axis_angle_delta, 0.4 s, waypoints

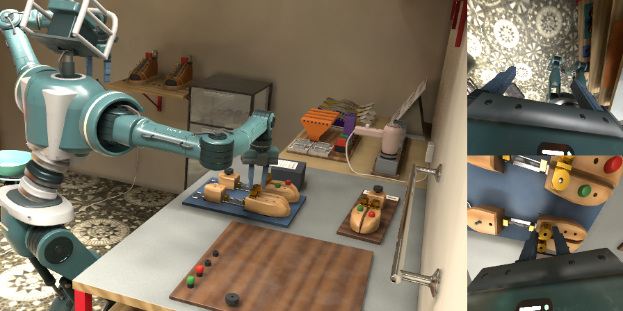R 444 -417 91, 1 0 -100, 80 -60 1, 30. L 301 289 316, 0 0 -100, 0 -100 0, 110. Base. Camera -756 -1481 728, 68 66 -32, 72 -69 7

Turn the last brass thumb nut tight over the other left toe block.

right position: 0.0 0.0 0.0; rotation: 0.03 0.00 1.00 0.1; gripper: 1.9
